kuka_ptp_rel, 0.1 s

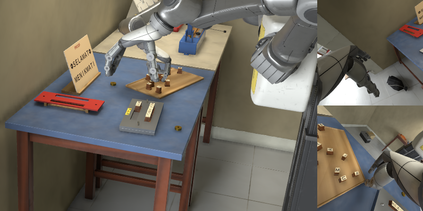R joints 81 57 -96 89 -66 97 29, 496 -254 82, 0 1 -100, -97 -24 -1, 12, tips 15 31 134, 16 71 136, 7 47 80, -11 44 71. L joints 34 134 -28 144 93 -40 53, 445 400 333, 0 0 -100, -100 0 0, 104, tips 9 10 133, 25 -112 135, 6 -113 135, -11 -113 131. Torso joints 682. Base. Camera 152 1683 815, 15 -90 -40, -97 -21 9

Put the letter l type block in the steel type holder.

R: PTP_REL {A1 -0.63, A2 2.66, A3 -0.51, A4 0.52, A5 -1.84, A6 0.18, A7 -3.49}
R: GRIP(11.8)
L: PTP_REL {A1 -0.13, A2 -0.07, A3 -0.19, A4 0.10, A5 -0.46, A6 0.16, A7 0.26}
SET_torso({t1 1.5})
